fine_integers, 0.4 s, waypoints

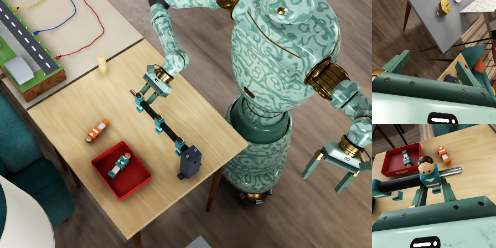R 515 -226 106, 82 0 -58, 0 -100 0, 33. L 371 467 396, 63 8 -77, 56 -74 38, 110. Base. Camera 1071 581 1688, -35 -35 -87, -76 64 5
51489,-22591,10650,-27894,7,-14424,3317,37050,46739,39642,26061,10538,9723,11000,0,0,0

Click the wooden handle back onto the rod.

51283,-22633,10787,-27882,9,-14448,5187,37036,46758,39635,26057,10537,9729,11000,0,11,-2
